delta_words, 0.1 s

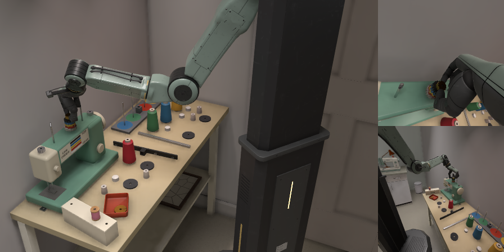R -432 832 1367, 0 100 1, -49 -1 87, 8, tips 20 36 128, 24 74 130, 8 53 82, -13 49 73. Base. Camera 1102, 0 54 84, 100 0 0

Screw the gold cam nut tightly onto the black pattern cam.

R near 1 cw 10 close 8t505521490i504480489m500500497r500501498 B500500500
